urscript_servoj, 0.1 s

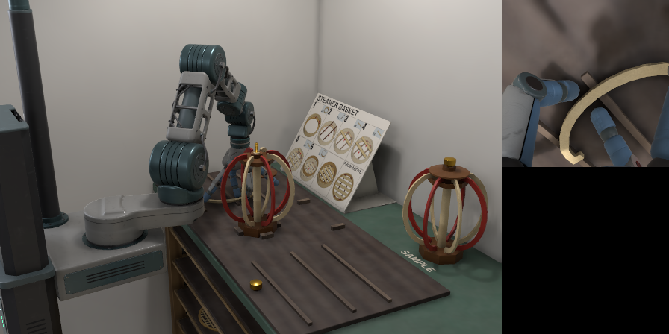R joints 16 -55 27 109 0 44 -51, 510 189 35, 0 -1 -100, -1 100 -1, 26, tips 0 -23 158, 124 0 138, 0 22 157, -124 0 138. Torso joints 571. Base. Camera -287 -1317 753, 45 82 -35, 87 -49 -2
servoj([0.2861, -0.9681, 0.4771, 1.9050, 0.0025, 0.7652, -0.8970])
rq_move(214)
set_thumb([0.000, -0.023, 0.158])
set_index([0.124, 0.000, 0.138])
set_middle([0.000, 0.022, 0.157])
set_ring([-0.124, 0.000, 0.138])
set_torso([0.571])
set_base([0.000, 0.000, 0.0000])

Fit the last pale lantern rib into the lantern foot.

servoj([0.2867, -0.9686, 0.4877, 1.9085, 0.0027, 0.7482, -0.8971])
rq_move(213)
set_thumb([0.000, -0.023, 0.157])
set_base([0.000, 0.000, -0.0003])
